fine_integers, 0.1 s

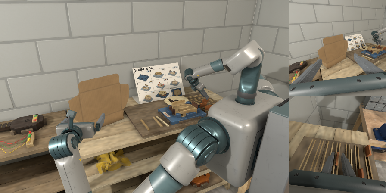R 592 -532 79, -16 -62 -77, -97 24 0, 28. L 511 434 288, 77 -61 -17, -62 -79 3, 128. Base. Camera -262 704 737, 72 -55 -41, -61 -79 -2
59230,-53179,7910,15576,-20001,5665,2793,51095,43417,28832,20091,-6701,16715,12800,0,0,0

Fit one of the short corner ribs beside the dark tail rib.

59200,-53151,6217,15574,-19991,5657,2793,51083,43424,28843,20093,-6707,16717,12800,-1,3,-2
